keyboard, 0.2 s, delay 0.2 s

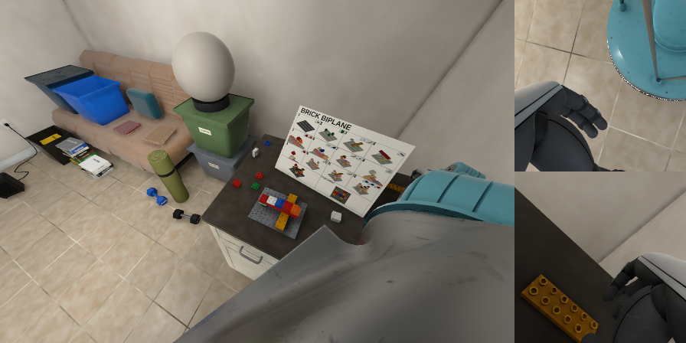R 651 592 430, 0 100 0, 46 0 89, 27, tips 16 17 107, 16 76 108, 6 43 74. L -175 940 -319, 34 72 -60, 44 -69 -58, 52, tips 15 -13 124, 21 -80 125, 4 -80 125. Base. Head -34 49. Camera 1533, 0 75 66, 100 0 0

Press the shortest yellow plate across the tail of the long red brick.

R> f17 w1 j1
